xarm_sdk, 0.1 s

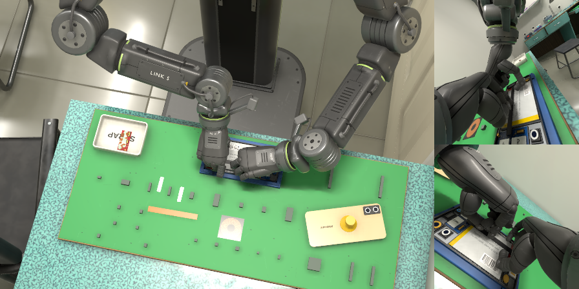R 426 75 28, 1 13 -99, 100 4 2, 11, tips 15 22 91, 14 55 92, 6 37 56, -8 35 50, -18 34 46. L 424 111 38, 2 -39 -92, -30 88 -38, 0, tips 17 -37 67, 15 -38 104, 5 -36 63, -8 -34 55, -19 -33 50. Base. Camera 871 203 1462, -32 -10 -94, -22 98 -3
right.set_servo_cartesian([425.6, 74.9, 27.8, 179.0, -7.4, 92.6])
right.set_gripper_position(118)
right.move_thumb(14.7, 22.0, 91.2)
right.move_index(14.4, 54.6, 92.1)
right.move_middle(5.7, 37.0, 56.0)
right.move_ring(-8.4, 35.3, 50.0)
right.move_little(-18.1, 34.2, 45.5)
left.set_servo_cartesian([424.2, 110.7, 37.9, -157.7, -5.6, -163.4])
left.set_gripper_position(0)
left.move_thumb(17.4, -36.7, 67.5)
left.move_index(14.9, -38.3, 103.9)
left.move_middle(4.8, -36.3, 62.8)
left.move_ring(-8.0, -33.9, 55.2)
left.move_little(-19.1, -32.7, 50.1)
base.move(0.0, 0.0, 0.0)

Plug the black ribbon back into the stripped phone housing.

right.set_servo_cartesian([426.5, 75.0, 37.2, 179.0, -7.5, 92.6])
right.set_gripper_position(65)
right.move_thumb(14.7, 26.0, 89.1)
right.move_index(15.4, 48.6, 90.1)
right.move_middle(5.7, 37.0, 61.0)
right.move_ring(-8.4, 34.4, 54.0)
right.move_little(-18.1, 33.2, 48.5)
left.set_servo_cartesian([424.1, 109.6, 31.5, -158.0, -5.7, -163.4])
left.move_thumb(17.7, -37.2, 67.2)
left.move_index(13.8, -47.4, 106.0)
left.move_middle(4.8, -36.3, 62.7)
left.move_ring(-8.0, -33.9, 55.1)
left.move_little(-18.6, -32.4, 50.8)
base.move(0.1, 0.0, 0.0)
